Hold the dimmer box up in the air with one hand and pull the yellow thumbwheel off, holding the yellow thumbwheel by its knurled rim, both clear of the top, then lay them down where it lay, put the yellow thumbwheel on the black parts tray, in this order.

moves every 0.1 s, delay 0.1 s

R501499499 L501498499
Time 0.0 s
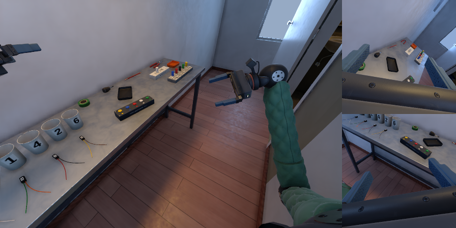C541 R544579370407535506493465594110e630658299 L385538363512517598595468493110e308576216

R501496499 L501496499
R501490499e499491501 L501489499e501495505
R501481499e498482501 L501481499e501486504
R501475499e499477502 L501474498e501481505
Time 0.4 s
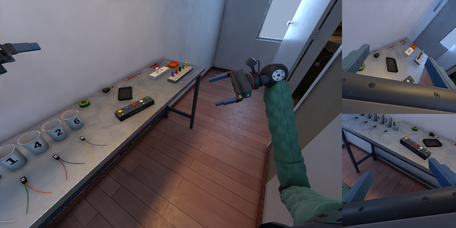C541 R544578370407536506493465594110e630658299 L385538363512517598595468493110e308576216

R501472499e500476505 L502472498e501482508
R501475499e500477503 L501474499e501483507
R501477499e499478501 L501477500e501483506
R501480499e498480499 L501479499e501482503
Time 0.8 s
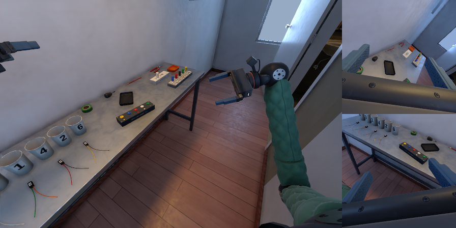C541 R544577370407536506493466594110e631657300 L385536363512517598595468493110e308576217

R501486499e497485497 L501485498e501485501
Le501493502
L501498499
hold
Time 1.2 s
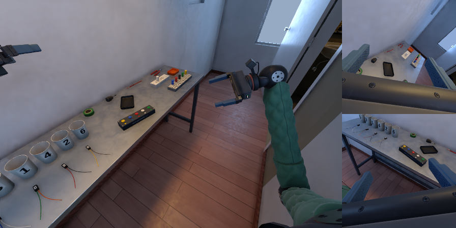C541 R543579370407536506493465594110e630659299 L385538362513517598595468493110e308576216

hold
hold
R485502501499501497487 L509514501497503504495
R468506503498501494473 L517530504493507508491
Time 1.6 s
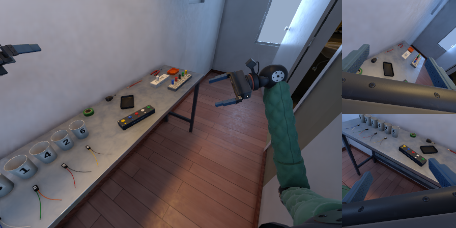C541 R541579371407537506492466594110e630658300 L386541363514519597595470492110e308576216

R456509506497502492500e490490529 L520541507491509510500
R451510507496502491468e484490534 L522544508490511510489
R449510506497502490500e480489536 L523546508490512510500
R449509506497503490487e477488537 L523546507491512511496
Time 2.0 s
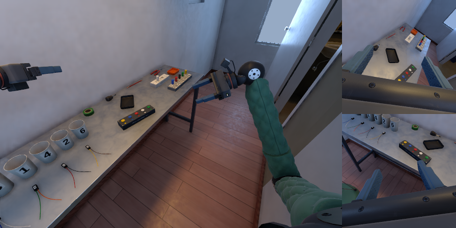C541 R521584373413549506491472596070e625653313 L395559367524535591597482481096e309581222

R450509506497503491500e473489536 L523545506491512511500
R450510506497503491486e468489536 L524545506491513510495
R450510507497503490500e465489535 L523545506491513509500
R450510507497503490487e462489535 L523545506491513509495
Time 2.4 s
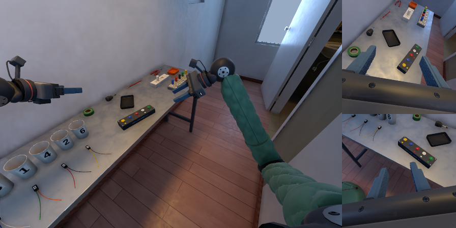C541 R499589376421561506491478597043e613648327 L405580370534550580593493465087e311587231

R449510507497503491500e458490533 L523545507491514509500
R452510506497503491500 L522543506492514508500
R458509506498503492500 L519537505494513507500
R465507505498503493500 L516530504495511506500
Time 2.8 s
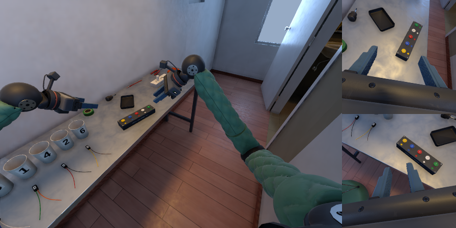C541 R479594379430572506492484598030e597644339 L414599372542563566585499447082e315594240

R470506503498502494500 L515526504495509505500e505501521
R479504502499502496500 L512519503496507503500e500485517
R489501501500501498500 L507509501498504502500e496477510
R495500501 L504504499e496476507
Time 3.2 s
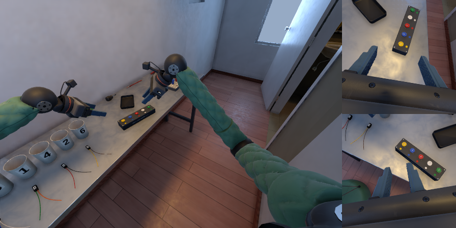C541 R469596380436576506494486599030e589641344 L418608374545568558579500439082e315589246

R496499500500500499500 L503503499500501501500e496478505
R495500500 L503504500499502501500e497476508
R494500501500501499500 L504504501499502501500e498472511
R495501501500501499500 L504504501499502501500e498473510
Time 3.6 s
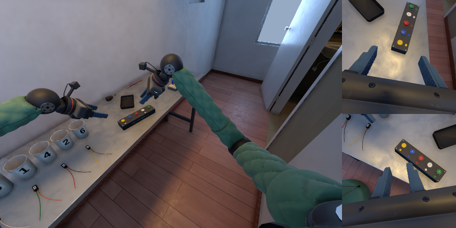C541 R466597381437577507494486599030e586641345 L419610374545569556578501437082e313577248

R496500500 L503504500e499473509
R496500500500500499500 L504504500499502501500e500473511
R495500500499501499500 L506504500499502501500e500470512
R495500501499501499500 L505504500499502501500e502467514
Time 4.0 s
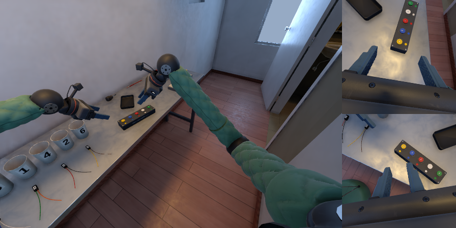C541 R464597381438578507495487599030e584640346 L421613375546570554576501435082e313565251

R495501500500500499500e494500502 L502504500499502501500e503466512
R495500500500500499500e493498502 L505504500499502501500e505465515
R495499500500500499500 L508505500499503500500e508461520
R495500500500500499500 L506505500499502501500e510457521
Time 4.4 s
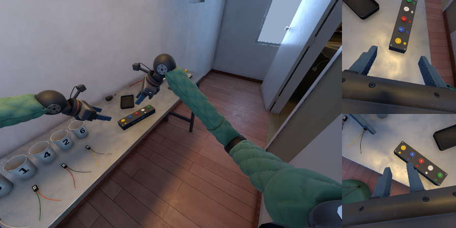C541 R461598382439579506495488599030e582640347 L423615375548571552574500432082e314549255

R494501501500501498500 L500504501499501502500e511452518
R485504503499502496500 L503514503498502502500e519450530
R471509505498502494500 L511528506498504502500e530445547
R466510507498502494500 L514532508498504502500e530462549
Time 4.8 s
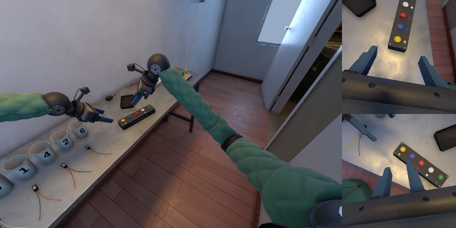C541 R453601384444583506496490599030e574637350 L425622377548573549571500430082e321527267

R474510507499502495500 L511528507e516500533
R484506503500502497500 L508517502e504518517
L504505499
R500498498
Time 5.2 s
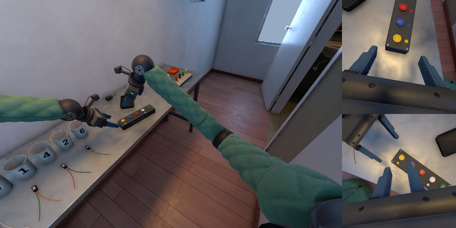C541 R445604385449586507498491600030e567635351 L428631379548574547570500428082e325527273

R503498499500500500500
hold
hold
hold
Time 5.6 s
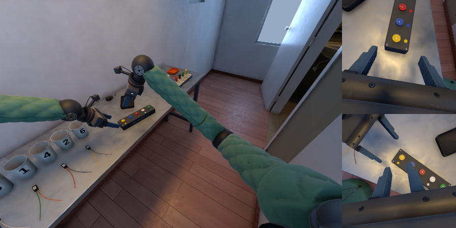C541 R446604385449586507498491600030e567635352 L427631379548574547570500428082e325528274

hold
R501497498 L502498498
L503497498
R502498499
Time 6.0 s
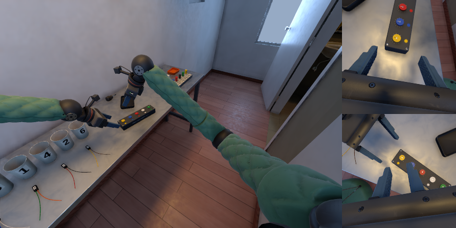C541 R446604385449586507498491600030e567635352 L428630379548574547570500428082e325528274

hold
hold
L506512505e502522513
L511524512500500500496e505532522
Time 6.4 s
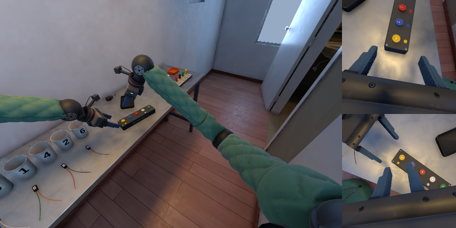C541 R446604385449586507498491600030e567635352 L428632380548574547570500428082e324530275

L514530515
L514523514501500500497
L513517510
L510511506
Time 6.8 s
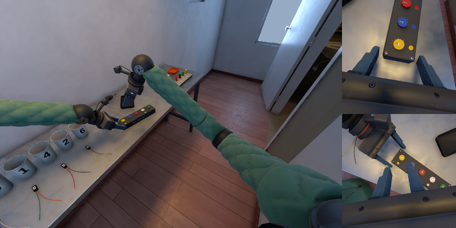C541 R446604385449586507498491600030e567635352 L433643386548574547570500428074e328539283

L506505502
hold
L501499499
L501499499500500500460
L502499499500500500460
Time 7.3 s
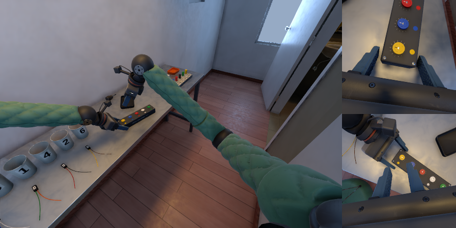C541 R446604385449586507498491600030e567635352 L434644387548574547570500428074e329541285

L502499499500500500460
L502499498500500500460
L501499499500500501490
L501499499500500501490
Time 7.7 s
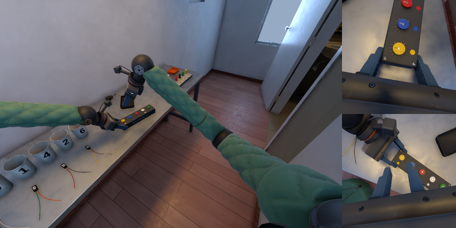C541 R446604385449586507498491600030e567635352 L434644387548574547570500428060e329541285

L501499499500500500490
hold
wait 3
L502499498
hold
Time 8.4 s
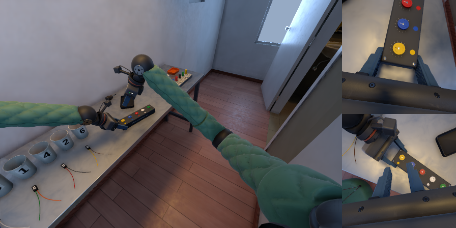C541 R446604385449586507498491600030e567635352 L434644387548574547570500428060e329541285

hold
hold
R497500500 L502492499
R493503501 L503484499500499501500
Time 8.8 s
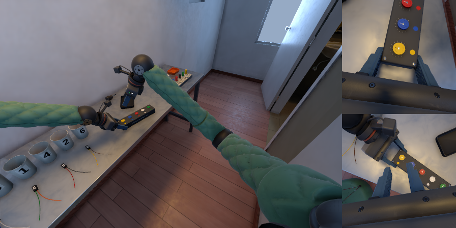C541 R445604385449586507498491600030e567635352 L434644387548574547570500428060e329540285

R490504502 L504474499502496501500
R490504502 L506468499504492500500
R491503502 L508464499505489500500
R492503502 L511466499506488501500
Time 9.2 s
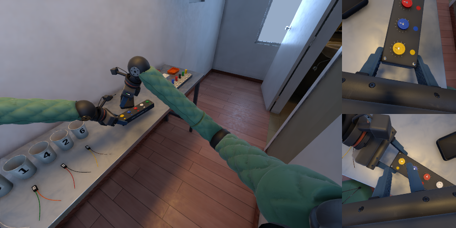C541 R441606386449586507498491600030e563635352 L436632387541573554577504436060e326541281

R494502502 L512473499506489501500
R495502501 L511479499505492500500
L507488499
L503494499501499500500
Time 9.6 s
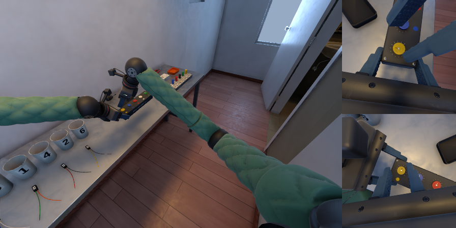C541 R438608387449586507498491600030e562635352 L440624387533570563584508447060e326544281

R501498499
R501498499500499500500
L502498499501500499500
hold
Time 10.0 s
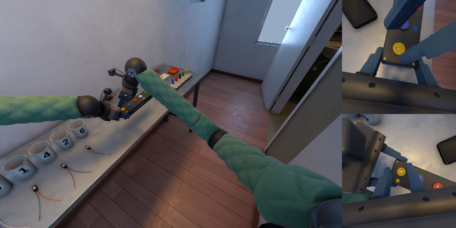C541 R438607387449586506497491600030e562635352 L440624387533570563584508447060e326544281

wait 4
R502498499
hold
hold
hold
R501508499
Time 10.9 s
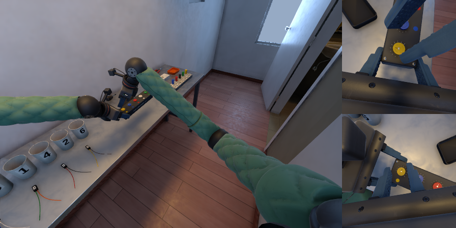C541 R438607387449586506497491600030e562635352 L440624387533570563584508447060e326545281

R500517500
R500519501
R501514501
R501510500
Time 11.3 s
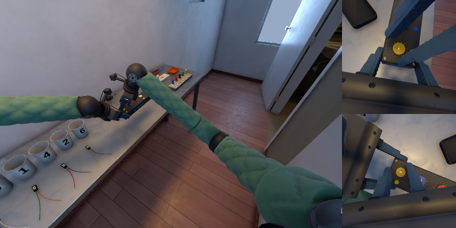C541 R438615388449586506497491600030e563639349 L440624387533570563584508447060e326545281

R501506500 L501498499
R501503500
hold
hold
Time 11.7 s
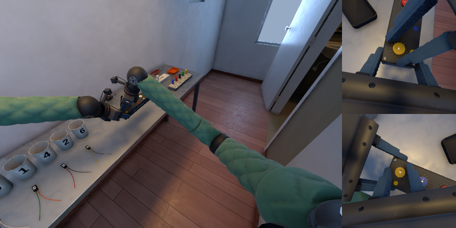C541 R438617388449586506497491600030e564640348 L440624387533570563584508447060e326545281

R501499499500500500470
hold
hold
hold
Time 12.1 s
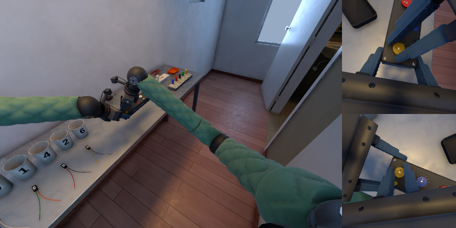C541 R438617388449586506497491600019e564640348 L440624387533570563584508447060e326545281

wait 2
R501495498
R502491498
R503485497 L501498500501500500500
R504479497e498490507
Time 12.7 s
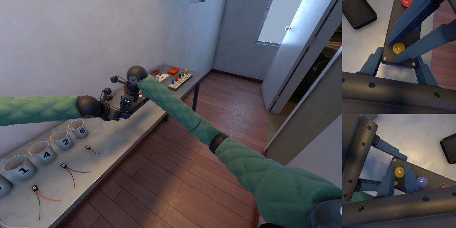C541 R438614387449586506497491600019e563639349 L440623387533570563584508447060e326545281

R506479498
R508480498
R506487498 L501498498
hold
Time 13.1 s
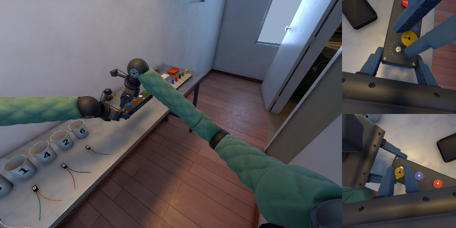C541 R440607387449586506497491600019e564636352 L440624387533570563584508447060e326545281

R501498499 L501498499
hold
R503499497 L500500499500501500500
R513502487 L495511499498507499500
R524507477 L490522499495513498500
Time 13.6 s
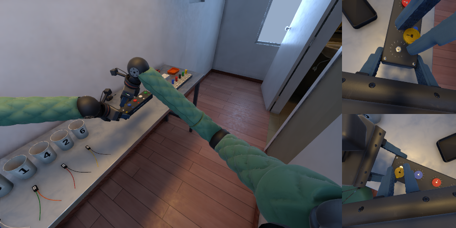C541 R441607386449586506497491600019e565637350 L439625387534571562583508445060e326544281

R527520472498500499500 L490527499495515498500
R525534473496500499500 L493529499495513498500
R515543480495500499500e520523478 L496527500497507499500
R505544489495500498500 L498523500
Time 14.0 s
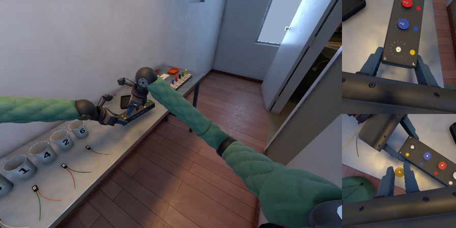C541 R451618376450586503497494600019e576646342 L435637387547574548571500429060e329537285

R499539495496499498500 L498518499
R498529498497499499500 L500513498500501500518
R499514498
R501503499 L502501498500500500500
